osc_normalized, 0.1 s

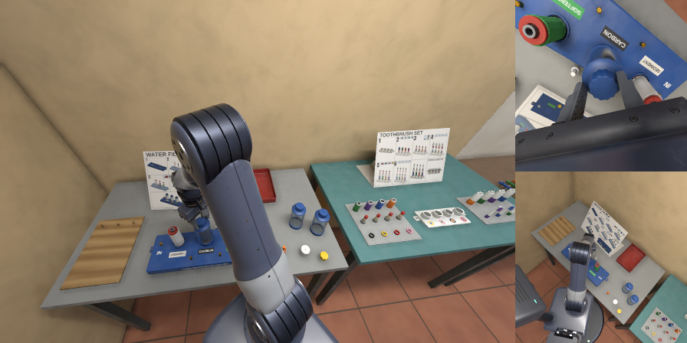R 459 16 166, -1 0 -100, -32 95 0, 45. Base. Camera 6 101 790, 58 -47 -67, -63 -78 0

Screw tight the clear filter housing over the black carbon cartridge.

[0.000, 0.000, 0.000, 0.005, -0.004, 0.160, 0.17, 0.000, 0.000, 0.000]
